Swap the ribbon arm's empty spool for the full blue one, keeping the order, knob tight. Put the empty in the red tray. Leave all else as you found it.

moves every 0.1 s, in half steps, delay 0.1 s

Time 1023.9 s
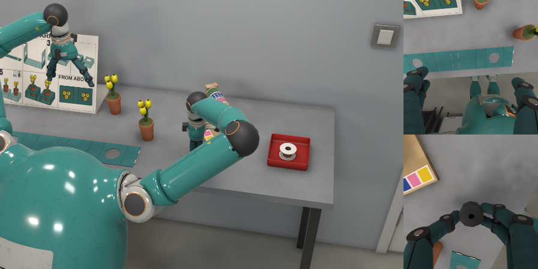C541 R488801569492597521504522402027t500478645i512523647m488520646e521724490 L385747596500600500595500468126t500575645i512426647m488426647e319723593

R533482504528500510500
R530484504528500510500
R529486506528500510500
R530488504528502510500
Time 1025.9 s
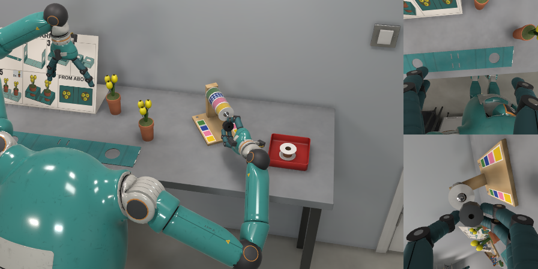C541 R516788581465517592476594474027t500478645i512523647m488520646e522805459 L385747596500600500595500468126t500575645i512426647m488426647e320724593

R509498526520500507500
R506500515513500506500
R502500507
hold
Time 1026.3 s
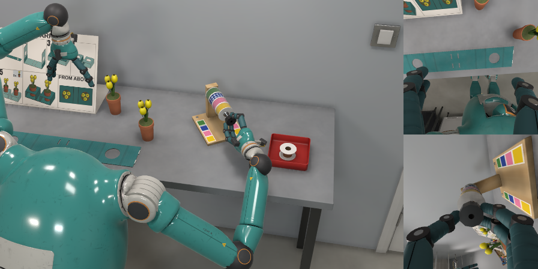C541 R518787587465501594472595488027t500478645i512523647m488520646e518816467 L385747596500600500595500468126t500575645i512426647m488426647e320724593

R500500500
hold
hold
R499498502498502499500
R495498503
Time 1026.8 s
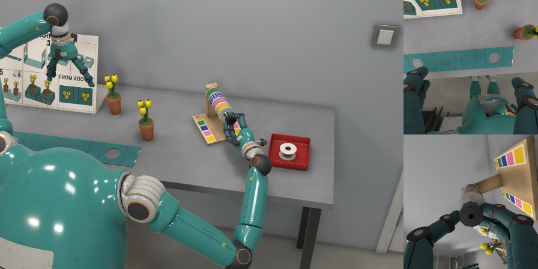C541 R519788587465500594471595489027t500478645i512523647m488520646e517816467 L385747596500600500595500468126t500575645i512426647m488426647e320724593

R495498503
hold
R500500503
R501500506
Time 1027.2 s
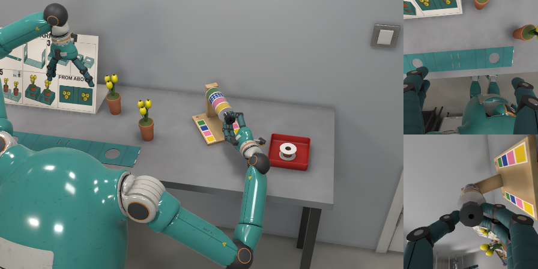C541 R518787588465501594471595489027t500478645i512523647m488520646e518815467 L385747596500600500595500468126t500575645i512426647m488426647e320724593

hold
R499500504
hold
R497500503
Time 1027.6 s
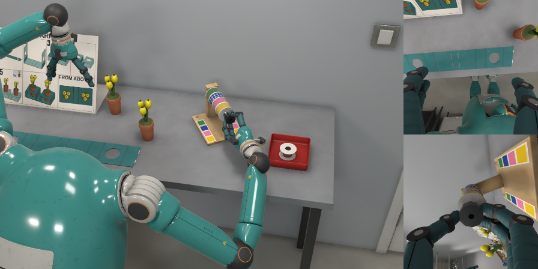C541 R518787589465501594471595489027t500478645i512523647m488520646e518815468 L385747596500600500595500468126t500575645i512426647m488426647e320724593

R499500504
R499500504
hold
R499500502
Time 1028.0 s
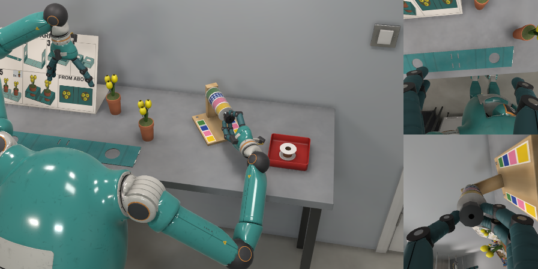C541 R517787590465501594471595489027t500478645i512523647m488520646e519815468 L385747596500600500595500468126t500575645i512426647m488426647e320724593

R499500504
R499500504
R500500503
R500500503
R499500504
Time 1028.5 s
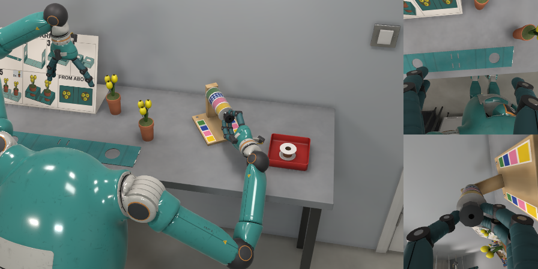C541 R517787590465501594471595489027t500478645i512523647m488520646e519815469 L385747596500600500595500468126t500575645i512426647m488426647e320724593

R499500504
R499500504
R500500503
hold
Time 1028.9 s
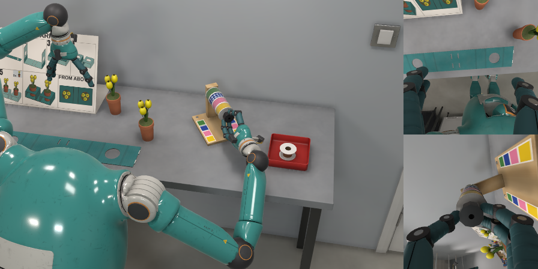C541 R517787591465501594471595489027t500478645i512523647m488520646e519815469 L385747596500600500595500468126t500575645i512426647m488426647e320724593

hold
R499500504497500510500
R499500504492500522500
R499502504490500531500
R499502504486500538500
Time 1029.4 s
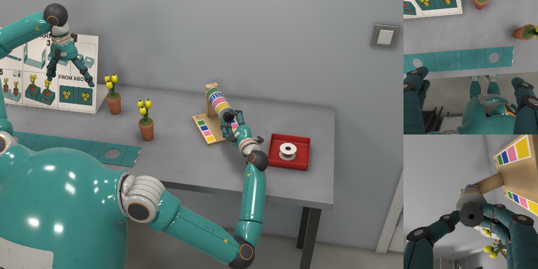C541 R517787591465501594464592486027t500478645i512523647m488520646e520814469 L385746596500600500595500468126t500575645i512426647m488426647e320724593

R501502506479500553500
R501502506474500569500
R501502506473502576500
R501502506471502578500e509472492
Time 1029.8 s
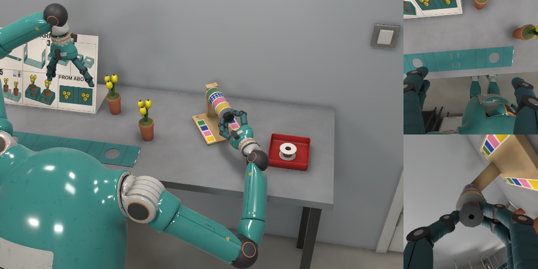C541 R517787591465501594432569474026t500478645i512523647m488520646e522809467 L385746596500600500595500468126t500575645i512426647m488426647e320724593

R501502506471500578500
R501502506471500578500
R499502504471502578500
R500502503471502575500
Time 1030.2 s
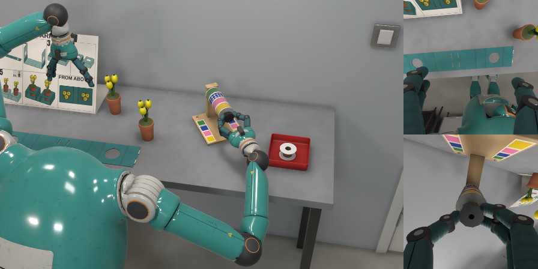C541 R517787591465500594407515465026t500478645i512523646m488520646e524803465 L385747596500600500595500468126t500575645i512426647m488426647e319723593

R500502503471500575500
R499502504471500578500
R499504504471502578500
R499504504471500578500
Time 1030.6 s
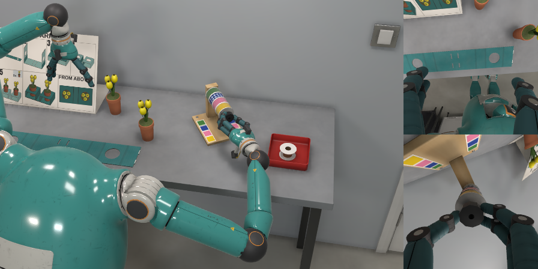C541 R517787591465501594413463468026t500478645i512523646m488520646e527796463 L385747596500600500595500468126t500575645i512426647m488426647e319723593

R499504504471500578500
R499504504471500575500
R497504503470502577500
R497504503470502577500
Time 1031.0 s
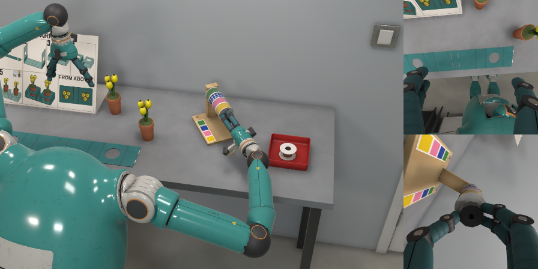C541 R517788591465500594454413483026t500478645i512523646m488520646e529789462 L385746596500600500595500468126t500575645i512426647m488426647e319723593

R496504505470500577500
R496504505471500575500
R496502505477500562500
R496502505484500544500
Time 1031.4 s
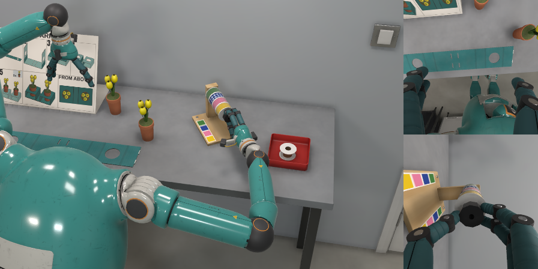C541 R517788591465501594509400504026t500478645i512523646m488520646e531783462 L385746596500600500595500468126t500575645i512426647m488426647e319723593

R497502503491500524500
hold
hold
hold
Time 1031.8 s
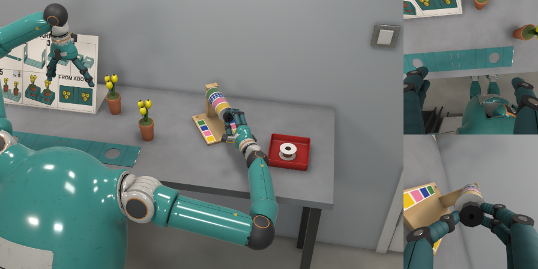C541 R517788591466500594529405511026t500478645i512523646m488520646e531781462 L385746596500600500595500468126t500575645i512426647m488426647e319723593

R497500503
R499500502
hold
R500502500
hold
hold
R498502499
R500502497
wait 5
R500500500
hold
hold
hold
Rt500514495i500488497m500490497
Rt500502500i500498500m500498500
Rt500499500i500501500m500501500
Rt500498500i500502500m500502500
Rt500497500i500503500m500503500
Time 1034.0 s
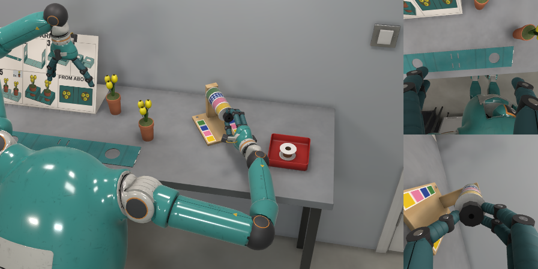C541 R517788591465501594529405511031t500476645i512525647m488522647e531781462 L385747596500600500595500468126t500575645i512426647m488426647e319723593

Rt500494500i500506500m500507500
Rt500493500i500507500m500510500
Ri500504500m500507500
hold
hold
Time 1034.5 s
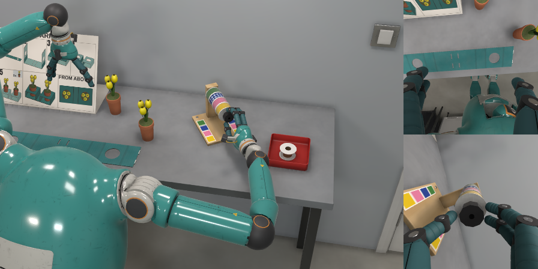C541 R517788591465501594529405511045t500469645i512531647m488531647e531781462 L385747596500600500595500468126t500575645i512426647m488426647e319723593

R500500500501500496500
R500500500506500487500
R500498500509500476500
R500498500512500463500
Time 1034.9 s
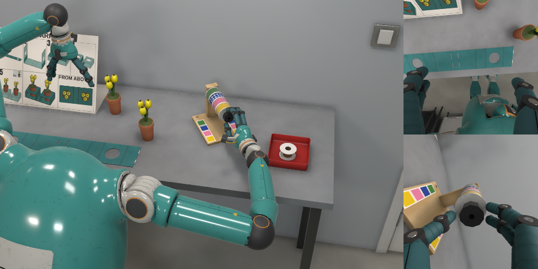C541 R517788591465501594524403510046t500468645i512531647m488531647e531781462 L385747596500600500595500468126t500575645i512426647m488426647e319723593

R500500500518500447500
R500500500526500428500
R502498501533498413500
R502498501534498406500
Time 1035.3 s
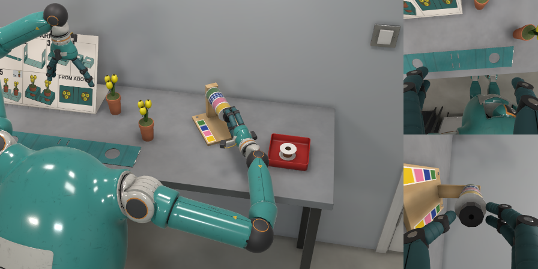C541 R517788591466501594485401496046t500468645i512531647m488531647e530785462 L385747596500600500595500468126t500575645i512426647m488426647e319723593

R502498501534500406500
R500500500534500409500
R500500500534500409500
R500498500534500406500
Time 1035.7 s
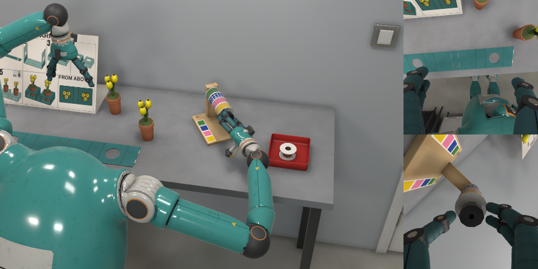C541 R517788591465501594426438473046t500468645i512531647m488531647e528792462 L385747596500600500595500468126t500575645i512426647m488426647e319723593

R498500499534500406500
R498498499534498406500e481546510
R498498499534498406500
R500500500534500406500
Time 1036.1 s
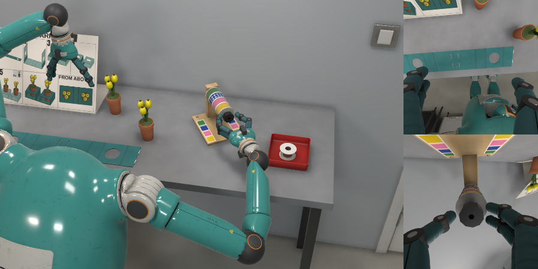C541 R517787591465501594407510465046t500468645i512531647m488531647e525801464 L385746596500600500595500468126t500575645i512426647m488426647e319723593

R499502502534500406500
R499498502536500407500
R498500499536500407500
R498500499534500406500
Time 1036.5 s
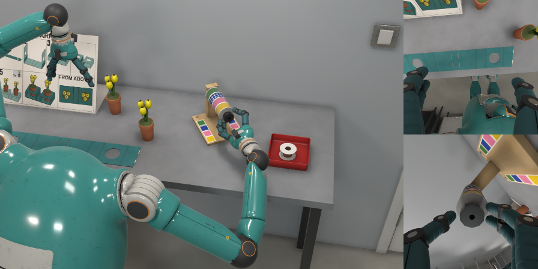C541 R517787591465501594439576477046t500468645i512531647m488531647e520810467 L385747596500600500595500468126t500575645i512426647m488426647e319723593

R497500500533500408500
R497500500534498406500
R498502499534498406500
R500502500534500406500
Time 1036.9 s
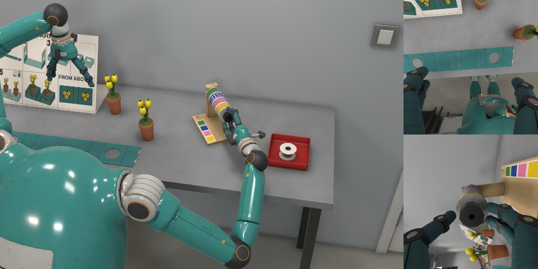C541 R516787591465501594504600501046t500468645i512531647m488531647e516817471 L385747596500600500595500468126t500575645i512426647m488426647e319723593

R499500502534500406500
R499500502534498406500
R500502500534498406500
R500502500534500406500
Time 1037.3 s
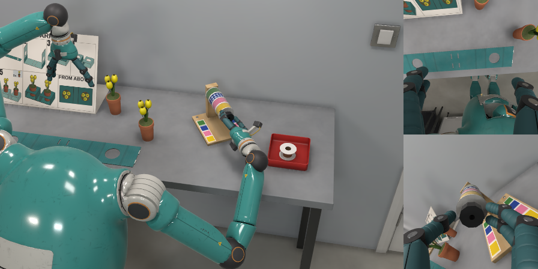C541 R516787591465501594567570524046t500468645i512531647m488531647e513822475 L385747596500600500595500468126t500575645i512426647m488426647e319723593

R500502500533500413500
R500500500527498431500
R500500500517500454500
R500500500508500478500
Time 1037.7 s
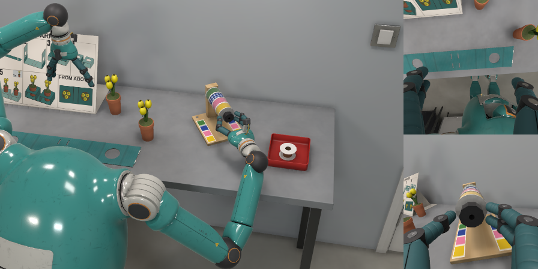C541 R516788591465501594593510534046t500468645i512531647m488531647e510825477 L385747596500600500595500468126t500575645i512426647m488426647e319723593

hold
hold
Rt500502500i500497500m500497500
Rt500505500i500494500m500495500
Rm500495500
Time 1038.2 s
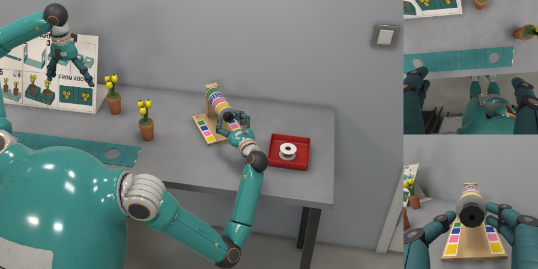C541 R516788591465501594594500535046t500468645i512531647m488531647e510825477 L385747596500600500595500468126t500575645i512426647m488426647e319723593

Rt500505500i500494500m500495500
Rt500505500i500494500m500495500
Rt500505500i500494500m500495500
Rt500505500i500497500m500495500
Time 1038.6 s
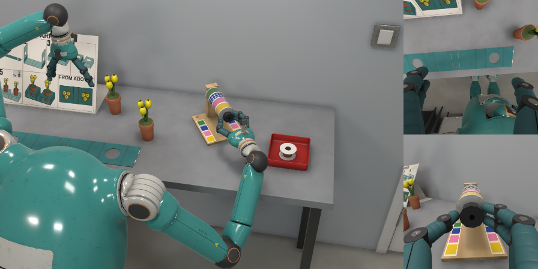C541 R516788591465501594594500535033t500474645i512524647m488525647e510825477 L385747596500600500595500468126t500575645i512426647m488426647e319723593

Rt500499500i500499499m500498500
Rt500508497i500492497m500494498
Rt500517494i500485495m500488496
R500500500499500502500t500525490i500480493m500482493
R500500500494500516500
R500500500488500537500
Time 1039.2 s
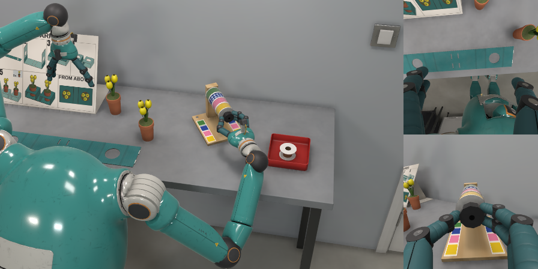C541 R516788591465501594594502535028t500477645i512522646m488522646e510825477 L385747596500600500595500468126t500575645i512426647m488426647e319723593

R500500500477500562500m500482494
R500498500469500584500e511490491
R501498498466502594500
R498498499464502595500
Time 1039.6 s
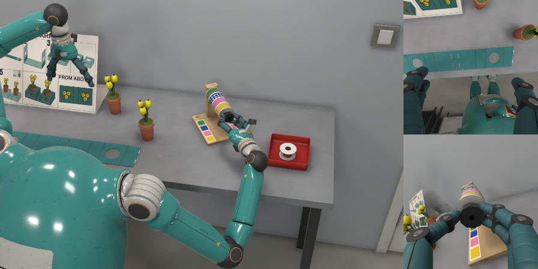C541 R516788591465500594579554529027t500477645i512522646m488522646e512823476 L385747596500600500595500468126t500575645i512426647m488426647e319723593

R500498500463500597500
R501498498463500597500
R501498498464500595500
R501498498466500597500
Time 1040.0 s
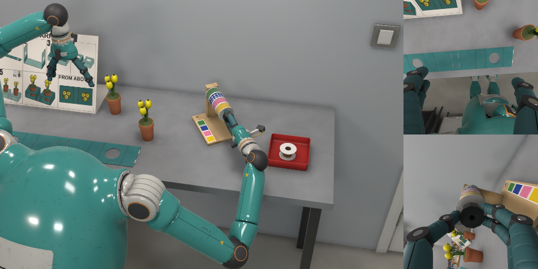C541 R517787591465501594522597507027t500477645i512522647m488522646e515819473 L385747596500600500595500468126t500575645i512426647m488426647e319723593

R501498498466502597500
R501500498464502595500
R501500498463500597500
R501500498464500595500
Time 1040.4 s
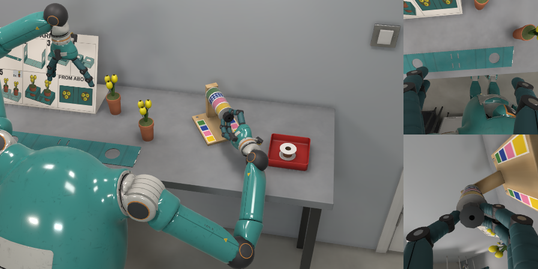C541 R517787592466501594452586482027t500477645i512522646m488522646e519813469 L385747596500600500595500468126t500575645i512426647m488426647e319723593

R501500498464500595500
R501500498464500595500e517466486
R501500498464502595500
R501498498464502595500
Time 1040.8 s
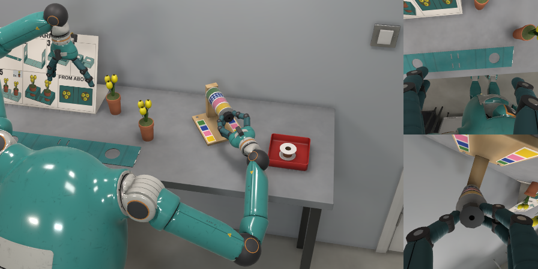C541 R517787592465501594409525466027t500477645i512522646m488522646e523805466 L385747596500600500595500468126t500575645i512426647m488426647e319723593

R501500498466500597500
R501500498466500597500
R501500498463502597500
R501500498464502595500
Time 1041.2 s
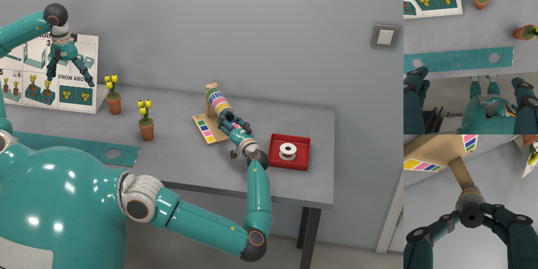C541 R517788592465500594419450470027t500477645i512522646m488522646e527797463 L385747596500600500595500468126t500575645i512426647m488426647e319723593

R501500498464502595500
R501500498464500595500
R501500498464500595500
R501500498466502594500
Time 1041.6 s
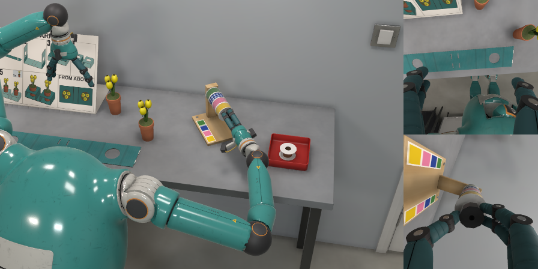C541 R517788592465500594474404491027t500477645i512521646m488522646e529788462 L385747596500600500595500468126t500575645i512426647m488426647e319723593

R501500498470502579500
R501500498477500559500
R501500498487500534500
hold
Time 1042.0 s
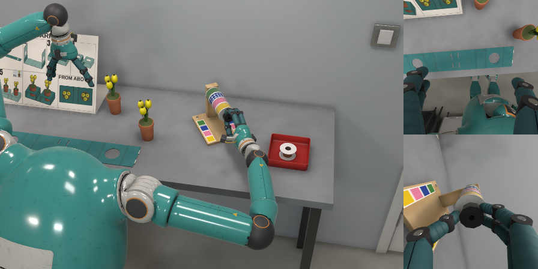C541 R517788592465501594527404511027t500477645i512521646m488522646e531781462 L385747596500600500595500468126t500575645i512426647m488426647e319723593

hold
Rt500520492i500484495m500485495
Rt500509497i500493498m500493498
Rt500499500i500501500m500501500
Rt500498500i500502500m500502500
R501500498500500500500t500497500i500503500m500503500
Rt500497500i500504500m500504500
Rt500493500i500508500m500507500
Rt500495500
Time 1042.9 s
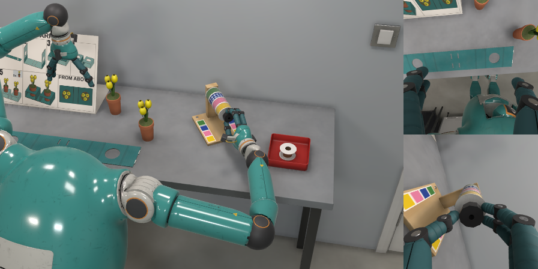C541 R517788591466501594529405511035t500473645i512525647m488525646e531781462 L385747596500600500595500468126t500575645i512426647m488426647e319723593

Ri500504500
hold
R500500500501500498500
R500500500506500484500
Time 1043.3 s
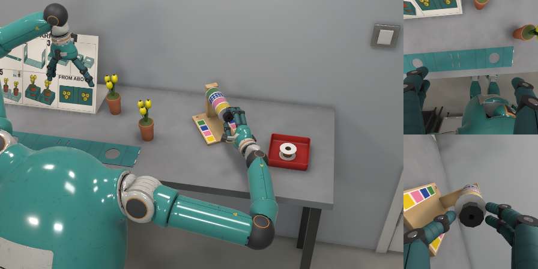C541 R517788591466501594529405511045t500468645i512531647m488531647e531781462 L385747596500600500595500468126t500575645i512426647m488426647e319723593

R500500500512500463500
R502498501523500438500e494528501
R502498501531498416500
R502500501534498406500
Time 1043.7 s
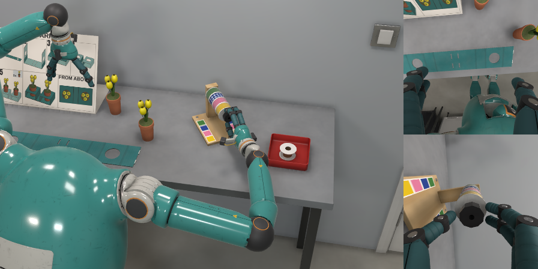C541 R517788592466501594503400502045t500468645i512531647m488531647e530784462 L385747596500600500595500468126t500575645i512426647m488426647e319723593

R502498501536500405500
R500498500536500405500
R498498499536500405500
R500498500534500406500
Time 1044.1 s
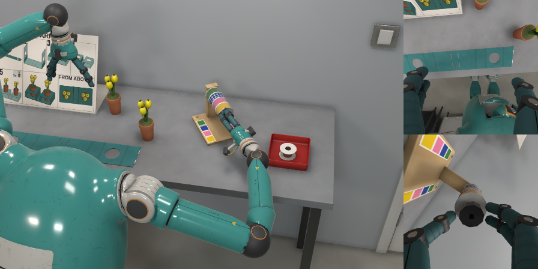C541 R517788592465501594437426477045t500468645i512531647m488531647e528792463 L385747596500600500595500468126t500575645i512426647m488426647e319723593

R500500500534498406500
R500498500536498405500
R500498500536500405500
R499500502536500405500
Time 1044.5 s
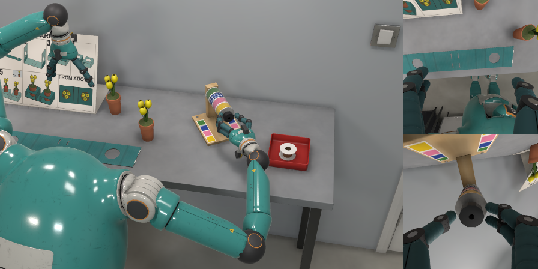C541 R517787592465501594406494465045t500468645i512531647m488531647e525800464 L385747596500600500595500468126t500575645i512426647m488426647e319723593

R499500502536500405500
R500500500534500406500
R498498499534500406500
R498500499536498405500
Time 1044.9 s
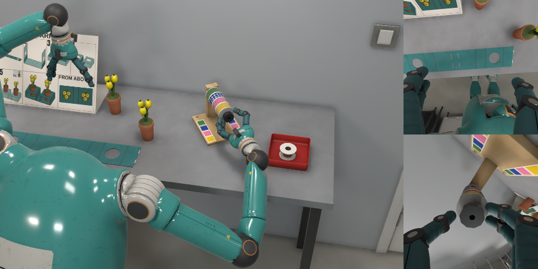C541 R517787592466501594429565473045t500468645i512531647m488531647e521809467 L385747596500600500595500468126t500575645i512426647m488426647e319723593

R498500499536498405500
R498500499536500405500
R498500499536500405500
R498500499536500405500
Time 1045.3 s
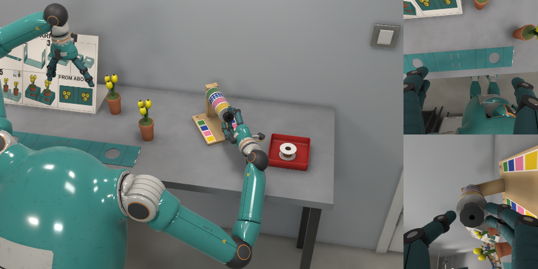C541 R517787591465501594492600496045t500468645i512531647m488531647e517817471 L385747596500600500595500468126t500575645i512426647m488426647e319723593

R498500499536500405500
R498502499536498405500
R500502500534498403500
R500502500534500403500
